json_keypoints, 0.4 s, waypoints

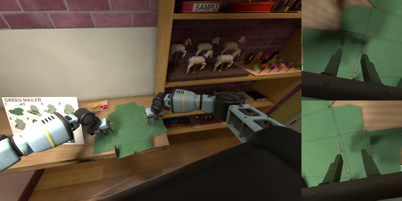R 527 -153 51, 8 25 -97, 3 -97 -25, 40. L 526 132 50, 8 -24 -97, -1 -97 24, 40. Base. Camera 121 -25 629, 71 -23 -67, -30 -95 0
{"right": {"points": [518.1, -183.1, 166.7, 526.3, -124.5, 58.1, 528.2, -182.4, 43.5]}, "left": {"points": [516.1, 160.8, 166.0, 525.8, 102.7, 57.3, 526.2, 161.0, 42.8]}, "base": [0.0, 0.0, 0.000]}

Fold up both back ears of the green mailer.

{"right": {"points": [568.1, -178.3, 152.0, 592.2, -137.9, 37.6, 593.7, -197.4, 32.5]}, "left": {"points": [565.6, 155.8, 151.4, 590.6, 117.0, 36.6, 590.3, 176.9, 32.0]}, "base": [-0.2, 0.0, 0.000]}
